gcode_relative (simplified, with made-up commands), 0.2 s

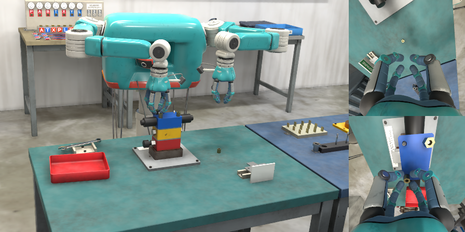R 474 -58 180, 0 -1 -100, 78 -63 1, 22, tips 0 -17 123, 18 0 123, 0 18 123, -17 0 123. L 450 189 208, 0 0 -100, -88 -47 0, 22, tips 0 18 123, 18 0 123, 0 -18 123, -18 0 123. Base. Camera 1971 -357 707, -92 22 -34, 22 97 5

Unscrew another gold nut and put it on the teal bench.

T1 G91 G1 X0.0 Y0.0 Z0.0 A-0.1 B0.1 C-25.9 S22.5
T2 G91 G1 X0.0 Y0.0 Z0.0 A0.0 B0.0 C0.0 S22.2
